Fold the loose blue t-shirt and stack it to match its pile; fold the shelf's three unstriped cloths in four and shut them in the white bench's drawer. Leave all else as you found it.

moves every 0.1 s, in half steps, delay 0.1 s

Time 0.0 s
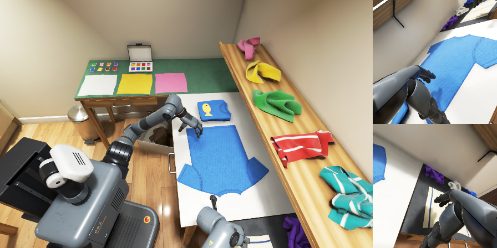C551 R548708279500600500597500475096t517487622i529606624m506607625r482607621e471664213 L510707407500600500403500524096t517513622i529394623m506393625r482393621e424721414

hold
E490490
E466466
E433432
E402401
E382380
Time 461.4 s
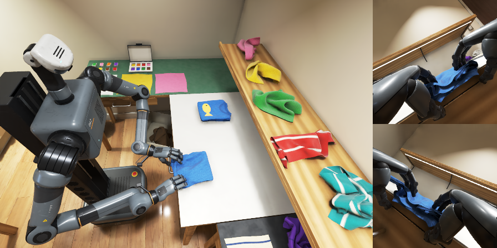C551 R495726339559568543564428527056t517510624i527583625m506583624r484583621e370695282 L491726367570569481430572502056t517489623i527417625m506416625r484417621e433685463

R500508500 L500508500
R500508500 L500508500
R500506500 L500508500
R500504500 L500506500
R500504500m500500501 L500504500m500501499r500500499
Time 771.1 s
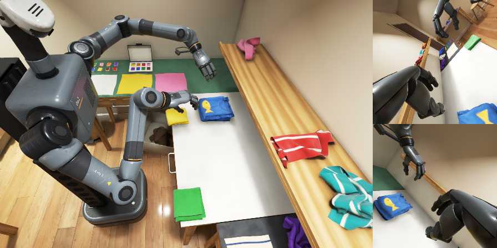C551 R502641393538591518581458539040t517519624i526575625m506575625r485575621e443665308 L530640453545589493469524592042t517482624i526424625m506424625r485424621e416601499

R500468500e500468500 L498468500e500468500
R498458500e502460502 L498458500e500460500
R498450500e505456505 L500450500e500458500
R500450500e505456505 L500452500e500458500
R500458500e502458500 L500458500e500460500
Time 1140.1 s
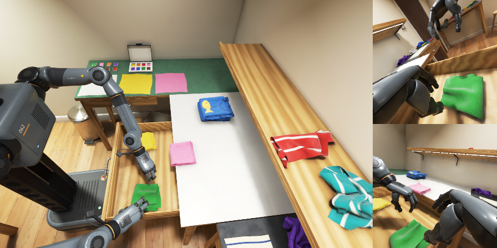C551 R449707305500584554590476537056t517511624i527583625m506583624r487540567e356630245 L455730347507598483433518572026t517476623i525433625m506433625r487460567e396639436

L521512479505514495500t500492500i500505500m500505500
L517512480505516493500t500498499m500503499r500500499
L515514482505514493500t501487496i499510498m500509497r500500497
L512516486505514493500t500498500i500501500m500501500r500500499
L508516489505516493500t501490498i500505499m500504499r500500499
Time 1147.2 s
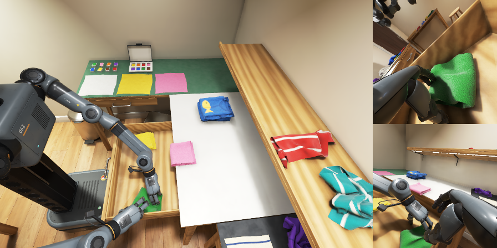C551 R449707305500584554590476537056t517511624i527583625m506583624r487540567e356630245 L463751333515599497469508595083t517503623i528402624m506404625r487460567e387669407

L499472504498496502500
L499468506493490503500
L499466510491482507500
L493466519489476507500
L486464528487470506500
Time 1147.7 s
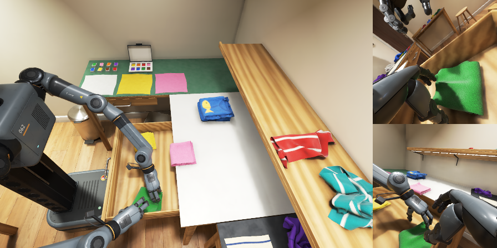C551 R449707305500584554590476537056t517511624i527583625m506583624r487540567e356630245 L463742334512599493458511590082t517503623i528404624m506404625r487460567e394658418

L479464537487468506500
L473462547487468508500
L470462552487470508500
L468466554489472507500
L466468556489474507500
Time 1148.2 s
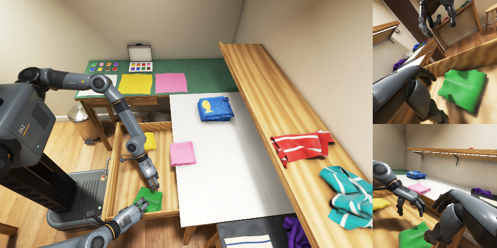C551 R449707305500584554590476537056t517511624i527583625m506583624r487540567e356630245 L456732346510598484433519572082t517503623i528404624m506404625r487460567e396638435

L468468554489478507500
L471472548491480505500
L476480539493484505500
L487490522497492504500
hold
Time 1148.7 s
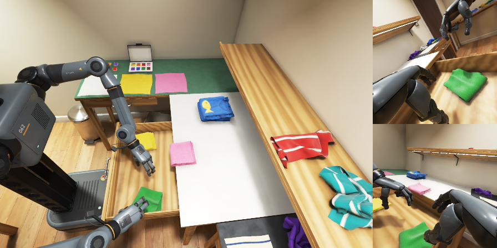C551 R449707305500584554590476537056t517511624i527583625m506583624r487540567e356630245 L448725359509597477419521555082t517503623i528404624m506404625r487460567e393628446

L500500500
hold
L500500498
L504504486504502503500
L510508473507504505500
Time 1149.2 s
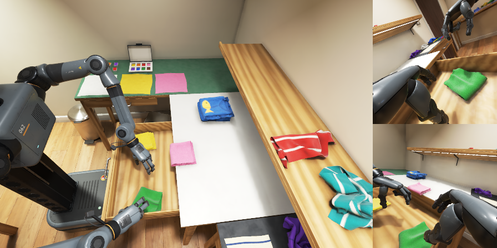C551 R449707305500584554590476537056t517511624i527583625m506583624r487540567e356630245 L448725358509597478419520556082t517503623i528404624m506404625r487460567e394627444

L513514464511504508500
L516516460513504508500
L516516458513506508500
L516518458513508510500
L514520462515508510500
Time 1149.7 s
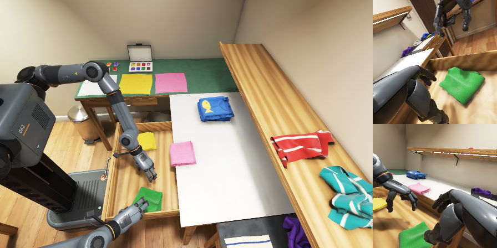C551 R449707305500584554590476537056t517511624i527583625m506583624r487540567e356630245 L452729348500599488422507562082t517503623i528404624m506404625r487460567e396626424

L513522464517508510500
L515522468517508510500
L512524473515506510500
L509526481513506506500
L506528487512506504500e493540467
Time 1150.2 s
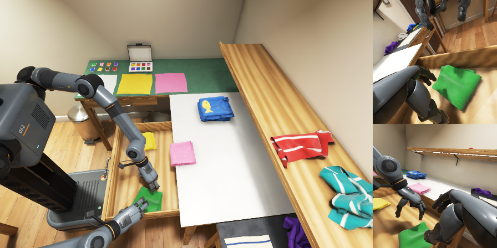C551 R449707305500584554590476537056t517511624i527583625m506583624r487540567e356630245 L455736340488599503426489567082t517503623i528404624m506404625r487460567e394632404

L505528491510504501500e495544477
L505528493510504501500e491542480
L503528494508504501500e492542487
L501528496506502501500e495546493
L500526500e496538499
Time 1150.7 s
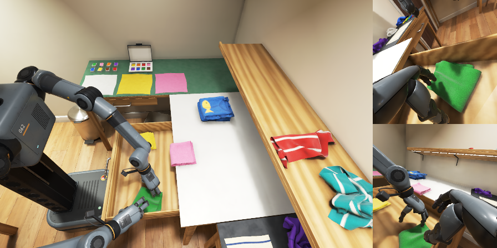C551 R449707305500584554590476537056t517511624i527583625m506583624r487540567e356630245 L456744338486598513430481569082t517503623i528404624m506404625r487460567e392644400

L500522500e496528501
L498520500e496524501
L500516500e496524501
L500508500e498512502
Le500502502
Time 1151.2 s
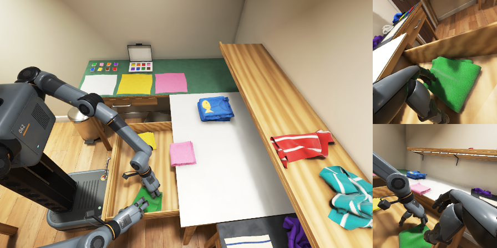C551 R449707305500584554590476537056t517511624i527583625m506583624r487540567e356630245 L456749338486598513430481569082t517503623i528404624m506404625r487460567e391651400

hold
L500500502
hold
L500504500
L500506500
L500506502
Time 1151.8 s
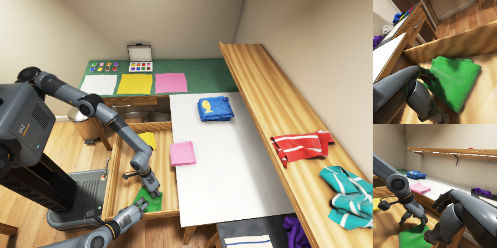C551 R449707305500584554590476537056t517511624i527583625m506583624r487540567e356630245 L456750338486598513430481569082t517503623i528404624m506404625r487460567e391652400

L500504502
Li500500501
hold
hold
L500502502
Lm500499500
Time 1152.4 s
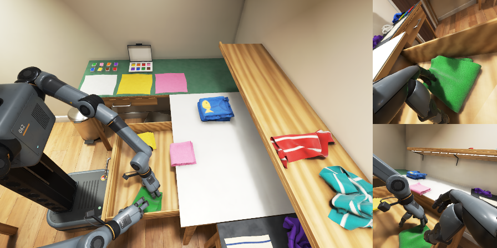C551 R449707305500584554590476537056t517511624i527583625m506583624r487540567e356630245 L456751338487598513430481569083t517503623i528404625m506404625r487460567e391652400

hold
L500502500502500500500
Li500501499
hold
hold
L497502504500496500500
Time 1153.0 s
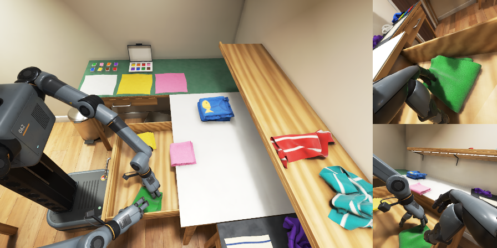C551 R449707305500584554590476537056t517511624i527583625m506583624r487540567e356630245 L456751338487598514430481569083t517503623i528404624m506403625r487460567e391652400

L495502507500494500500
L492500511500492500500
L490500513500488502500
L490500515502486502500i500500501m500501500
L488502514502486500500
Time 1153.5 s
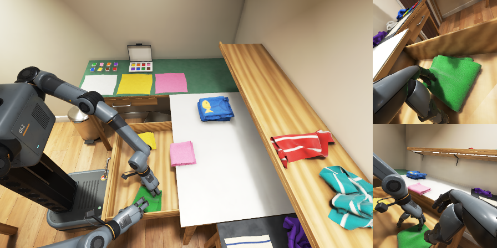C551 R449707305500584554590476537056t517511624i527583625m506583624r487540567e356630245 L454751340485598512424481562083t517503623i528403624m506403625r487460567e393646401

L490500515500486500500
L492498513498490502500i500501500
hold
Li500501500
Li500501500
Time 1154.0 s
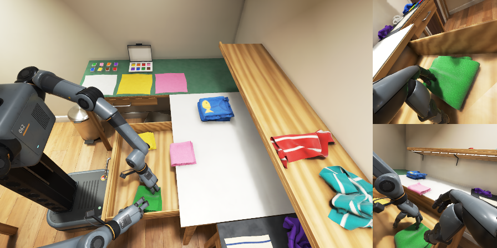C551 R449707305500584554590476537056t517511624i527583625m506583624r487540567e356630245 L452751343484598510420481556083t517503623i528403625m506403625r487460567e393642401

hold
L500498500m500501500
L500494502498498500500
L501488504498496502500
L502490502
hold
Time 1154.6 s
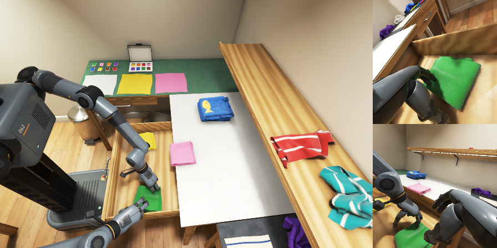C551 R449707305500584554590476537056t517511624i527583625m506583624r487540567e356630245 L453749343484598509419481555082t517503623i528404625m506404625r487460567e394640402

hold
Lm500499500
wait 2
L500494502496500497500
L498486502495502495500
L498480502495504493500
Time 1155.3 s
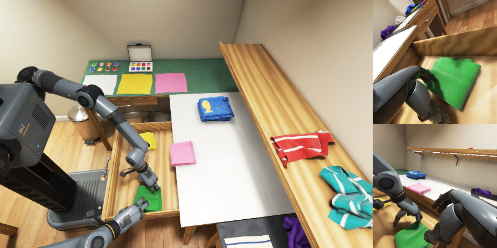C551 R449707305500584554590476537056t517511624i527583625m506583624r487540567e356630245 L452747343485599507419484556082t517503623i528404625m506403625r487460567e394638403

L497480504493504493500
L497478504493504493500
L497474504491504491500
L495472505489502490500
L495470509487496490500
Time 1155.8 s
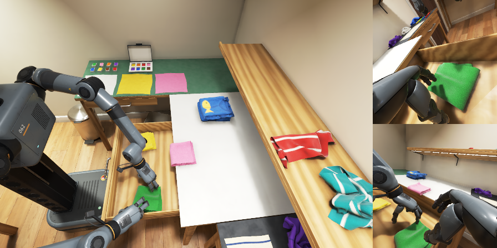C551 R449707305500584554590476537056t517511624i527583625m506583624r487540567e356630245 L452741344494600500420495559082t517503623i528404625m506403625r487460567e395631409

L494470515485492490500
L493472521485490490500e504474545
L492472527485490490500
L491472535483488490500
L491472537483488490500e500492573
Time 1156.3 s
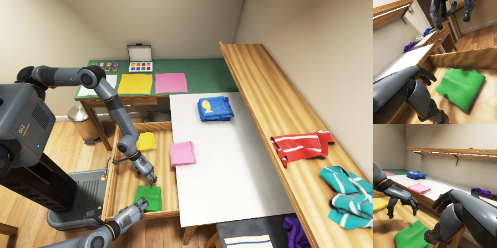C551 R449707305500584554590476537056t517511624i527583625m506583624r487540567e356630245 L450732350506599485415512551082t517503623i528404625m506403625r487460567e396623422

L489474537485490490500e499506579
L489476537487492490500e495512578
L491480537489492492500e491518576
L491484535489492494500e488518569
L494486529491494495500e488520559
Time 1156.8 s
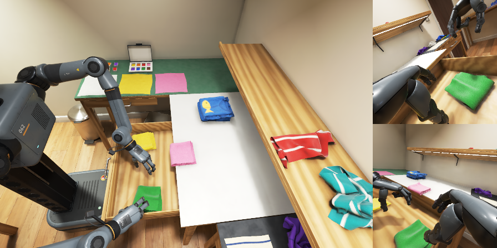C551 R449707305500584554590476537056t517511624i527583625m506583624r487540567e356630245 L448725359516595475412526541082t517503623i528404625m506403625r487460567e394626442

L496492516e491514537
Le496504514
L500500500500500500500
hold
R500498500
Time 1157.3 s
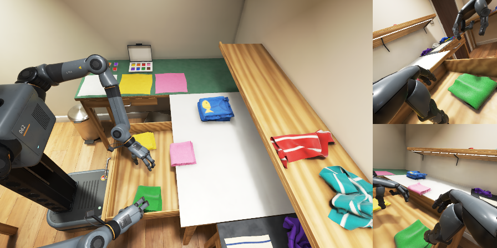C551 R449707305500584554590476537056t517511624i527583625m506583624r487540567e356630245 L448724361518595473412528539082t517503623i528404625m506403625r487460567e393627447

R500490500e500490500 L500492500e500492500
R500476500e500476500 L500476500e500476500
R498460500e500462500 L498460500e500462502
R498450500e498452500 L498450500e500452502
R498454502e500454500 L500454500e500454500
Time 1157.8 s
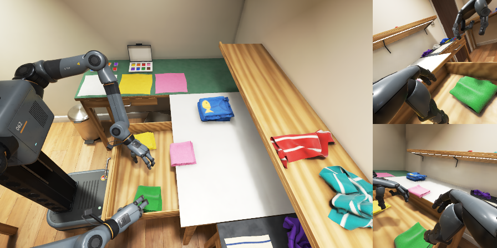C551 R449699305500584554590476537056t517511624i527583625m506583624r487540567e356622245 L448716361518595473412528539082t517503623i528404625m506403625r487460567e392620447

R500456502e500458500 L500458502e500458500
R502460500e500460500 L500460500e500458500
R502460498e500460500 L500458500e500458500
R500466500e502464500 L500466500e500466500
R498482500e502476498 L500480500e502480498
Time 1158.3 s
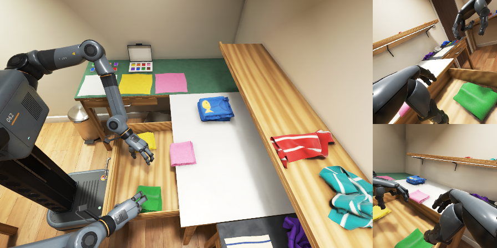C551 R449688305500584554590476537056t517511624i527583625m506583624r487540567e356611245 L448705361518595473412528539082t517503623i528404625m506403625r487460567e392608447

Le503494496
R500500500
hold
hold
R500500502t500499500 L500500502t500499500m500501500
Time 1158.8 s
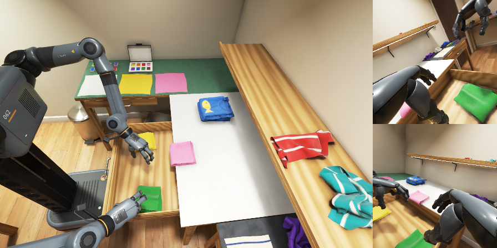C551 R449687305500584554590476537056t517511624i527583625m506583624r487540567e356610245 L448704361518595473412528539082t517503623i528404625m506403625r487460567e393608447

R503506510499502496500t500498500i500502500m500502500 L501500508498496498500t500493500i499506500m500506500
R507514521499506494500 L502500514497494495500t500489500i499511500m500512500e495514518
R510520530499508492500 L503500519497492493500t500491501i500505501m500504500r500500499e492520527
R509522534497508490500 L503502521497492492500t500499500i500501500m500501500r500501500e492524525
R511524538495510489500 L507504523497490492500t500498500i500503500m500503500r500500501e493524523
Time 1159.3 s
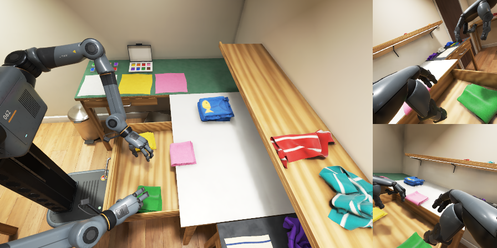C551 R451691311508584553590471533059t517509624i527585625m506585624r487540567e356617244 L449704365524593472412533534066t517493624i527411625m506410625r487460566e391611452

R513526538495512489500 L507506523497488492500t501488499i500506499m500508499r500500499e492526525
R513528538496512487500 L509506523495488491500t500500499i500500499m500502500r500499500e490536529
R514528542496512485500 L510508526495488489500t500497500i500502500m500502500
R518528545496512485500 L512510528495486489500t499505500i500499500m500499500r500500501e484550528
R520528547496514485500 L512508528495486489500t500502500i500501500
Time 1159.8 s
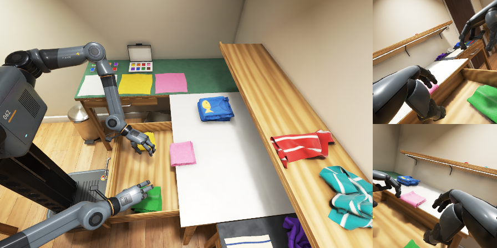C551 R456699323523584548589461525059t517509624i527585625m506585624r487540567e350647248 L452706372535589472412542522058t517490624i527415625m506415624r487459567e388621459

R517530551496514485500 L514512528496486487500
R517530551496514483500 L516512527496486487500
R519530553496514483500 L517512525495486489500
R519530553496514485500 L519514525495486489500
R520530555496514485500 L517514525496486487500
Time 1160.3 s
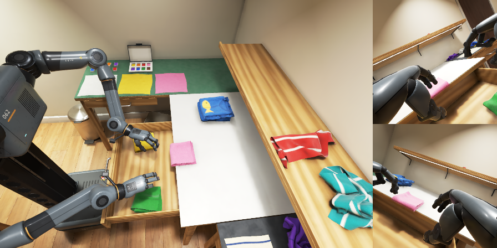C551 R461707337541581541585450515059t517509624i527585625m506585624r487540567e344678269 L457709379548584475415552508060t517492623i527415624m506415624r487460567e385630461

R521528553496512483500 L517514523496488487500
R521526553500506484500 L519516521496490487500
R519526551502502486500 L522518519496492487500e488542502
R522524548502502486500 L522518519496494485500
R522522548502500488500 L522520519496494487500
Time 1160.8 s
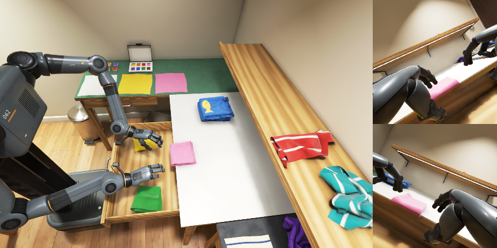C551 R468715351554575538578438510059t517509624i527585625m506585624r487540567e341692297 L463714386561576476422562498060t517492623i527415624m506415624r487460567e383640461

R520518545502500488500 L522520517498494488500
R518518541502500488500 L522520515498494488500
R517518539501500490500 L520518513497494490500
R515516536501500492500 L519518511497496492500
R514512532501500492500 L517516510497496492500
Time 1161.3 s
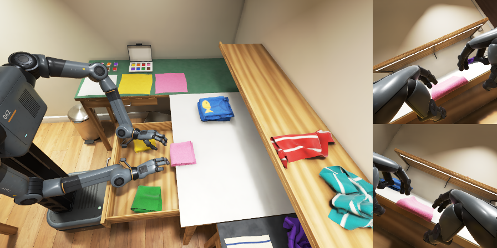C551 R473719363561569539571431510059t517509624i527585625m506585624r487540567e343694318 L469719390569569478429570493060t517492623i527415624m506415624r487460567e382647457

R510510526501500492500 L515512510497496493500
R506506515 L507508505499498496500
hold
hold
hold
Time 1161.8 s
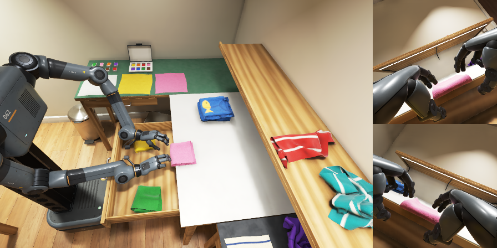C551 R475720367564566540569428510059t517509624i527585625m506585624r487540567e344693325 L471721391572566478431572491060t517492623i527415624m506415624r487460567e382650455

hold
hold
R508500501 L508500501
R516500502 L516500500
R520500503 L522498501
R522500503 L524498501
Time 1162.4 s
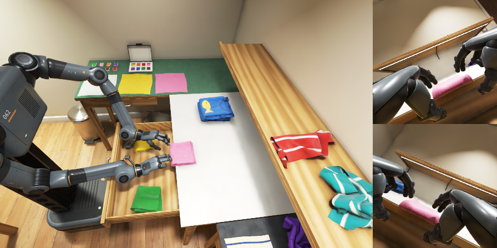C551 R477721367564566540569428510059t517509624i527585625m506585624r487540567e347693325 L474721391572566478431572491060t517492623i527415624m506415624r487460567e382650454

R524500503502500500500e525496497 L524500501
R526500504e527496496 L524500501500502500500e497510492
R526500504 L526500502
R523502505 L524502503
R522502503 L522502503498500500500
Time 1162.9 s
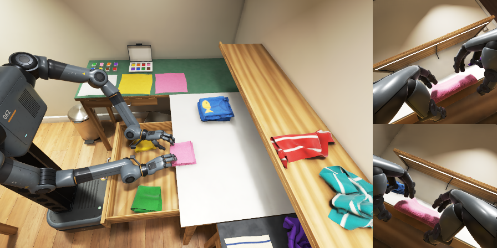C551 R484721368564566541569428509059t517509624i527585625m506585624r487540567e354691326 L481721392572566477431572491060t517492623i527415624m506415624r487460567e383652451

R520504503500498500500 L522504503
R518508503 L518508503
R516514502 L516514502
R512516502 L512516502
R510512501 L510512501
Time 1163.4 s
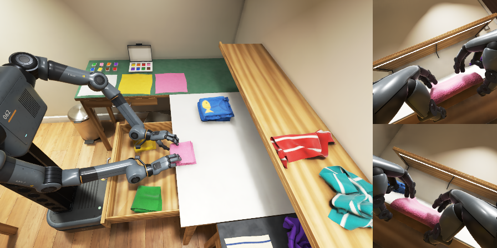C551 R489723369563566541569428510059t517509624i527585625m506585624r487540567e360689327 L486723393572566477431572491060t517492623i527415624m506415624r487460567e383655446

R506508501 L504506501
R502502500
hold
hold
hold
hold
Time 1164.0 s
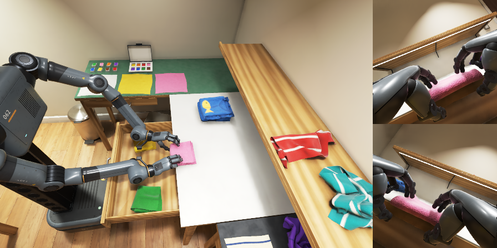C551 R490725369563566541569428510059t517509624i527585625m506585624r487540567e361689327 L487725393572566477431572491060t517492623i527415624m506415624r487460567e383655445

L502500500
R500502500502500500500 L502504500
R500504500 L500506498
R500504500 L498506498
L498506500500502500500
L500506500
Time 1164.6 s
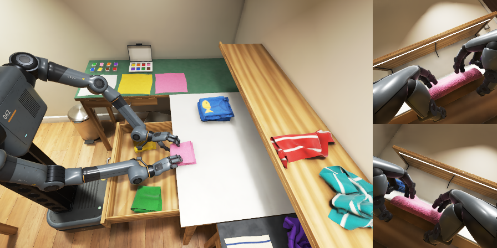C551 R490726369563565542569428509059t517509624i527585625m506585624r487540567e361689327 L487726393572566477431572491060t517492623i527415624m506415624r487460567e383656443

R498502500
L500504500
hold
L498502500m500500501
L500502500
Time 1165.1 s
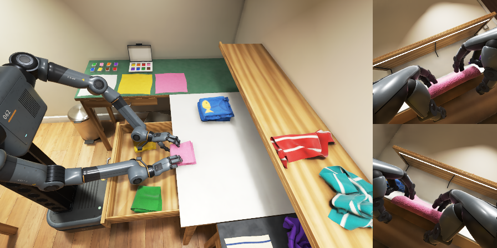C551 R490726369563565542569428509059t517509624i527585625m506585624r487540567e361689327 L487727393572566476431572491060t517492623i527415624m506415624r487460567e383657443

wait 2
Lm500501500
hold
R500502500 L500502500
R500504500 L500504500m500501500
hold
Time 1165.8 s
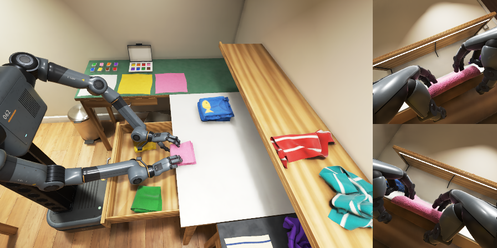C551 R490726369563565542569428509060t517509624i527585625m506586624r487540567e361689327 L487727393572565477431572491060t517492623i527415624m506414625r487460567e382658443

R500504500 L500504500
Rm500499500
Lm500502500
R502502500
L500504500
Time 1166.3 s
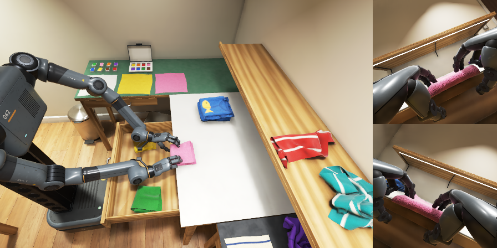C551 R490727369563565542569428509060t517509624i527585625m506586624r487540567e362689327 L487727393572565476431572491060t517492623i527415624m506414625r487460567e382659443

R500502500
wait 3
R500502500m500499501 Li500501501m500503499
R500504500
L498502500
R498502500m500498500 L496502499m500503500
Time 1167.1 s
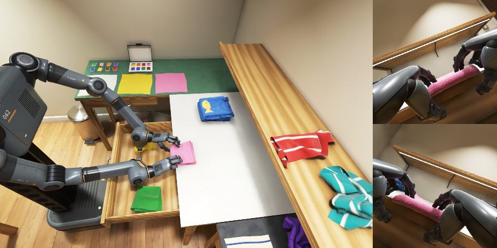C551 R490727369563565542569428509060t517509624i527585625m506586625r487540567e362689328 L487728393572565476431572491060t517492623i527415625m506414624r487460567e382659443

R494502499 L494504499
R490502499 L490504499
R490502499m500498499 L488502498m500504500
R490502501 L490502499
R490502501 L490502497i500501499
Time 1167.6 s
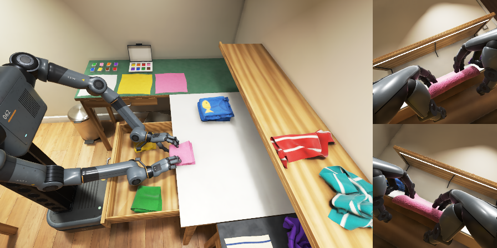C551 R488727369563565542569428509060t517509624i527585625m506586625r487540567e359689327 L485728393572565477432572491061t517492623i527415625m506414625r487460567e381659444

R490502499 L490502497
R492500499m500497500 L490502499m500505500
R492502499 L492502499
L494504499
hold
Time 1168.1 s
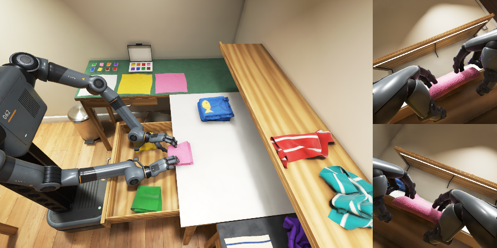C551 R485728368563565542569428509060t517509624i527585625m506586625r487540567e357690327 L482728392572565477432572491060t517492623i527415624m506415625r487460567e380659446

Rm500496499
hold
Lm500504499
Rm500497500
R502498498t500505500i499495500m500494500 L502500500t500494500i499506500m500502499
R506494499m500495500 L504494501500500502500m500501500
R508490499500502502500t500505500i500495500m500495500 L506488501m500500501
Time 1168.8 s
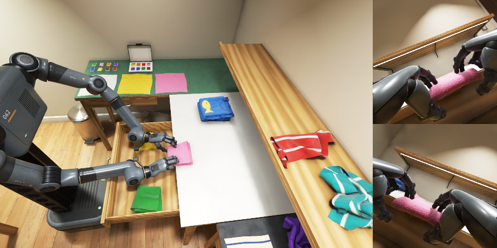C551 R486727368563565542569428509054t517512624i527582625m506582624r487540567e357690326 L482727392572566477431572491054t517488623i527418624m506415624r487460567e380658447

R508486501t500504500i500495500m500495500 L508486501500498502500t500496500i500505500
R508484501t500504500i500495500m500495500 L508484501t500496500i500505500m500499500
R508484501500500498500t500504500i500495500m500495500 L508482501i500505500
R506484501t500504500i500495500m500495500 L506482501500500498500t500496500i500504500
R504484501500500498500t500504500i500495500m500496500 L502484498i500504500
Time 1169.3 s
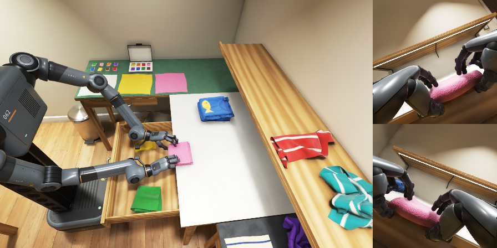C551 R488723368564565541569428509041t517517624i526575625m506575624r487540567e358690327 L484723393572566477431572491046t517483623i526425624m506415624r487460567e381656448

R502484500501500496500t500504500i500495500m500496500e497502490 L502486500501500496500t500497500i500504500
R498484500501500496500t500504500i500495500m500496500 L500486500t500497500i500504500
R496488499501500496500t500504500i500495500m500496500 L498488500501500496500t500497500i500504500
R498492500499500496500t500504500i500495500m500496500 L498490500501500494500t500497500i500504500
R498494500499500496500t500505500i500495500m500496500 L498494500t500497500i500504500
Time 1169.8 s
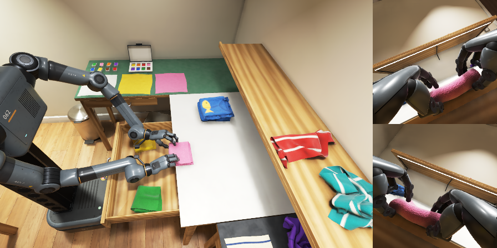C551 R488719368566563541566425508029t517523624i525567625m506569624r487540567e357690325 L484719392574563478434574491039t517479623i526431624m506415624r487460567e381655450

R498496500t500505500i500495500m500496500 L498498500500500498500t500497500i500504500
R498498500t500505500i500495500m500496500 L498500500t500497500i500504500
R498498500502500498500t500505500i500495500m500495500 L496500499500500498500t500497500i500504500
R496500499t500505500i499494500m500495500 L494500499t500497500i500504500
R496502499t500507500i499494500m500495500 Lt500497500i500504500
